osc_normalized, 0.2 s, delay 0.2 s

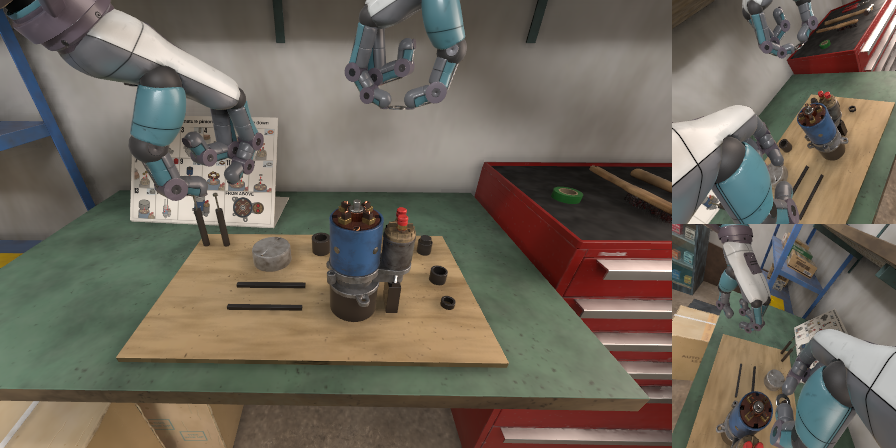R 649 -64 369, -3 0 -100, 37 93 -1, 6, tips 24 38 134, 27 73 136, 9 56 81. L 565 146 296, 1 0 -100, -85 53 -1, 12, tips 24 -36 133, 26 -81 136, 9 -55 92. Base. Camera 256 2 437, 86 2 -52, 2 -100 0

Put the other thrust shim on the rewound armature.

[0.035, 0.077, -0.232, -0.010, -0.002, 0.174, 1.00, 0.000, 0.000, 0.000, 0.000, 0.000, 0.000, 0.000, 0.000, 0.000, 0.000, 0.000, 0.000, 0.000, 0.000, 0.000, 0.80, 0.000, 0.000, 0.000, 0.000, 0.000, 0.000, 0.000, 0.000, 0.000, 0.000, 0.000, 0.000]
